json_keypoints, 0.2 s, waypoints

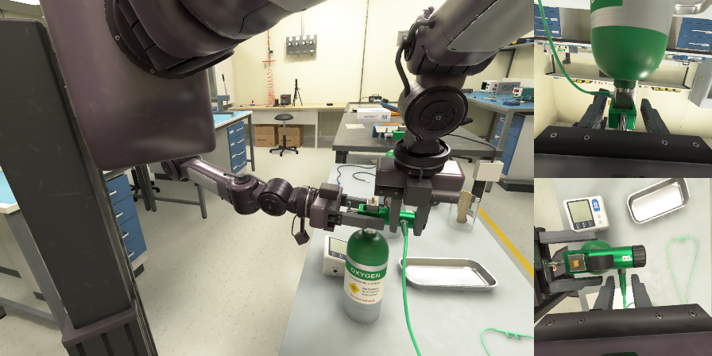R 387 -286 259, 16 12 -98, 64 -77 1, 26. L 390 -226 250, 63 -77 -5, 77 64 0, 56. Base. Camera 3 -514 513, 43 82 -37, 88 -48 -5
{"right": {"points": [367.8, -300.1, 376.6, 372.8, -268.4, 258.8, 401.7, -303.5, 259.4]}, "left": {"points": [313.9, -133.3, 256.3, 419.3, -201.7, 250.4, 360.7, -250.0, 250.3]}, "base": [0.0, 0.0, 0.000]}

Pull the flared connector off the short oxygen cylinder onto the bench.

{"right": {"points": [367.5, -299.5, 376.6, 380.8, -278.3, 258.8, 393.6, -293.7, 259.2]}, "left": {"points": [314.2, -132.5, 256.9, 397.9, -218.9, 250.6, 382.5, -231.6, 250.7]}, "base": [0.0, -0.1, 0.000]}
